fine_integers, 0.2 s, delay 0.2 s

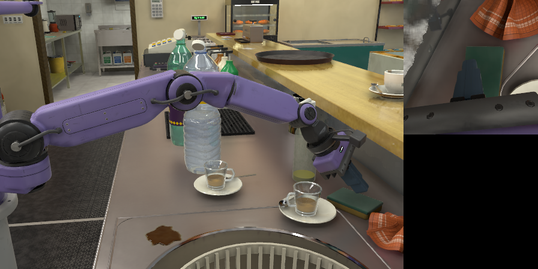R 799 79 58, 64 -7 -76, -56 -72 -40, 0. Camera 399 -668 448, 6 95 -32, 100 -7 -2
79922,7920,5755,-25686,10716,-9775,0

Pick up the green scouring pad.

79731,8337,5515,-27999,9849,-11942,4274
